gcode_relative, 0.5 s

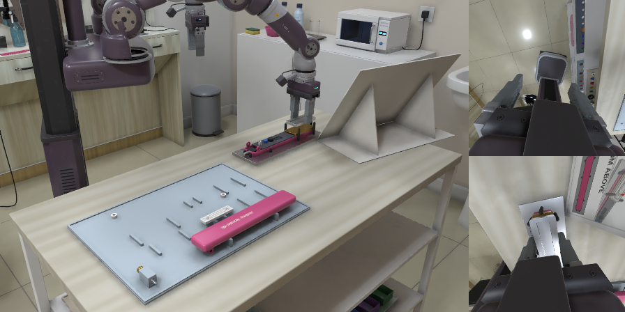R 576 -243 73, -1 -1 -100, 38 -93 0, 45. L 333 108 235, 0 0 -100, 0 -100 0, 94. Base. Camera -70 -1414 572, 30 85 -43, 94 -34 0

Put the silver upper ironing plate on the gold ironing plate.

T1 G91 G1 X-1.4 Y1.4 Z-7.6 A0.0 B0.0 C0.0 S35.3
